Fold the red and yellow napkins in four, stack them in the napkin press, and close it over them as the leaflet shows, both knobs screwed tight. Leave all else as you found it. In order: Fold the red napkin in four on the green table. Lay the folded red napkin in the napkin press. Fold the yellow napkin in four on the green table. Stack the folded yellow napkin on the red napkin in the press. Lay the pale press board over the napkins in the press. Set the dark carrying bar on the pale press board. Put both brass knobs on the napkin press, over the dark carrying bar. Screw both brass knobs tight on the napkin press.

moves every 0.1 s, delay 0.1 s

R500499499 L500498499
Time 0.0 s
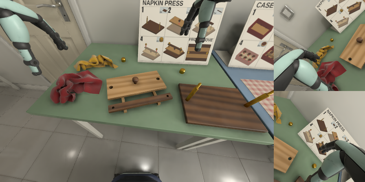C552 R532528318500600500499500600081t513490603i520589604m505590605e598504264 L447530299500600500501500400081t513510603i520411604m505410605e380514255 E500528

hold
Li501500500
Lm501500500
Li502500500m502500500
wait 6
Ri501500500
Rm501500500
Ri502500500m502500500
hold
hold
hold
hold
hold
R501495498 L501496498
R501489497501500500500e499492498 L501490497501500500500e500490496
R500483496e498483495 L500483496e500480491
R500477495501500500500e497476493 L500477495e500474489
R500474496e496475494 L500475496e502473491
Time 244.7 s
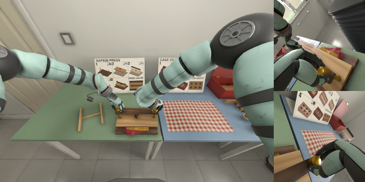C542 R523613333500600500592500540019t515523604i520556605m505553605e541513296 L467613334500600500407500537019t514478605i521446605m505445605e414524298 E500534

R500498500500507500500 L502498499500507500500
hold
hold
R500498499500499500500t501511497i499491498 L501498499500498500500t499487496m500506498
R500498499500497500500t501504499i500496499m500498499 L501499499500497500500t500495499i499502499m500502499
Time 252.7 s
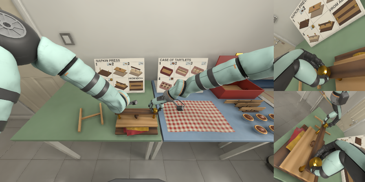C542 R523613334500600500409500541020t512523604i521555605m505555605e580514292 L466613334499600500535500406019t513477604i520444606m505446606e424514297 E500534

R500497499501556500500 L500498499500554499500t501486496
R500498500501555500500e490504507 L501498499500555499500m500508497e458508487
R500498500501555500500e495517512 L500498498500555500500i499510497
R501498498500555500500e486516514 L500498499500555500500
R501498498500555500500 L501498499500555499500
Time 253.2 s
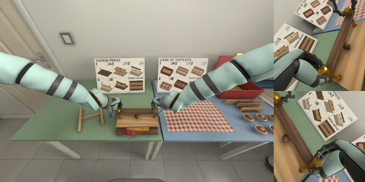C542 R523613334500600500491500600020t512523604i521555605m505555605e574517296 L467613334499600500436500423019t513478604i520445606m505447605e408515291 E500534

R501498498500555499500 L501498499500554499500e528493508
R500498498500554499500 L501497499500554500500e519508512
R500498498500553500500 L500497498500554501500e506522514
R501498498500549499500e448496496 L499498498500549501500e500529514
R501498498500542499500e445493490 L499498499500540501500e499530513
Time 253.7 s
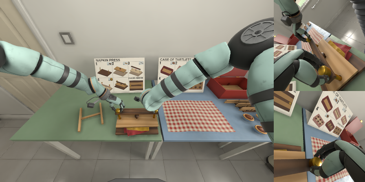C542 R523613333500600500581500559020t513523604i521555605m505555605e546514297 L467613333500600501401500516019t514477604i520444606m505447606e415520296 E500534

R500498498501528500500e461498492 L498498499500527500500
R500497498500514500500 L499498499500514500500t499487496i498512496e502512505
R502497498500506500500e494501499 L501498498500506500500
hold
hold
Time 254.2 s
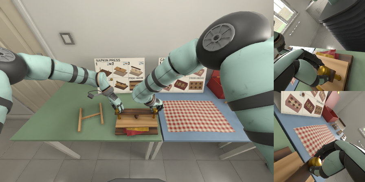C542 R523613333500600500597500526020t513522604i521555605m505554605e535513294 L467613333500600500414500550019t512477604i520444606m505446606e415526299 E500534

R502498499
Rt501513497i499495499m500496499 Lt501490498i499508498m500506498
R502498499500498500500t500504499i500498499m500499499 L500497499500498500500t500497499i500503499m500502499
R502498499500496500500t500499500i500501500m500501500 L500498499500496500500t500501500i500499500m500499500
R502497499499493500500t500499500i500502500 L500498498500493500500t500501500i500499500m500499500
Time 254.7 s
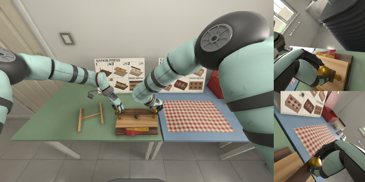C542 R523613334500600501596499528022t513520605i521555605m505555605e535513294 L467613333500600500413500548021t512478604i520443606m505445606e414526299 E500534

R501497498499488500500t500499500i500503500m500502500 L500498497500488500500t500502500i500499500m500499500
R501498498500474500500t500499500i500503500m500503500 L500498497500474500500t500503500i500498500m500498500
R502499499500460500500t500496499i500505500m500507500 L500498498500459500500t501506500i500495500m500494499
R501499498499452500500e539498505 L501498498500451500500i500495500m500493499
R501499498499447501500e561507509 L502498498500446500500t501503500
